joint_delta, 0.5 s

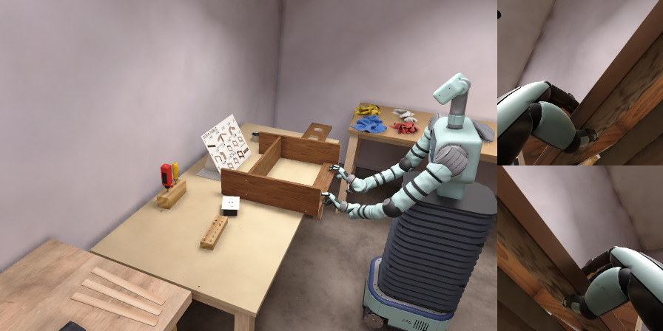R joints 22 12 -32 60 -94 -68 152, 580 -199 756, 92 -23 -33, 33 -7 94, 14, tips 13 25 104, 17 51 105, -1 52 105. L joints 39 17 -70 55 -49 -94 159, 587 140 756, 93 18 -33, -33 -5 -94, 14, tips 13 -25 104, 18 -51 105, 8 -53 105. Torso joints 235. Base. Camera 407 1737 1787, 30 -83 -47, -93 -36 4

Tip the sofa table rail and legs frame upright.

R430527559794660674124486t505543473i499469481m504483491 L511633526818637512263486t507456471i499529483m496518491 B500500500
